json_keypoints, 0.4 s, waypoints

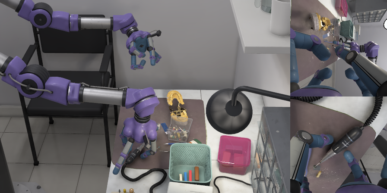R 683 -430 22, -13 11 -99, -75 64 17, 42, tips 0 -30 178, 146 0 157, 0 32 179, -146 0 157. L 815 -34 183, 30 -89 -33, 65 -7 76, 15, tips 0 1 179, 34 0 132, 0 -34 132, -34 0 132. Camera 533 -1718 1186, 12 81 -57, 99 -16 -2
{"right": {"points": [698.3, -443.7, 140.4, 706.2, -450.4, 16.8, 659.6, -410.5, 27.4], "thumb": [0.0, -30.1, 178.3], "index": [146.3, -0.3, 157.3], "middle": [0.0, 31.8, 179.3], "ring": [-146.0, 0.0, 157.4]}, "left": {"points": [779.7, 73.7, 222.4, 826.8, -34.8, 196.0, 804.1, -32.5, 169.2], "thumb": [0.0, 0.6, 179.2], "index": [34.3, 0.0, 132.3], "middle": [0.2, -34.2, 132.3], "ring": [-34.4, -0.3, 132.1]}}

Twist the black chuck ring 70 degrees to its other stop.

{"right": {"points": [697.0, -442.5, 136.2, 701.3, -446.4, 13.4, 661.0, -411.9, 22.6], "thumb": [0.0, -27.1, 179.2], "index": [146.2, -0.3, 157.4], "middle": [0.0, 26.1, 178.9], "ring": [-146.0, 0.0, 157.5]}, "left": {"points": [779.9, 73.8, 222.3, 827.0, -34.7, 195.8, 804.3, -32.4, 169.0], "thumb": [0.0, 0.3, 178.8], "index": [34.4, 0.0, 132.2], "middle": [0.3, -34.1, 132.7], "ring": [-34.2, -0.3, 132.5]}}
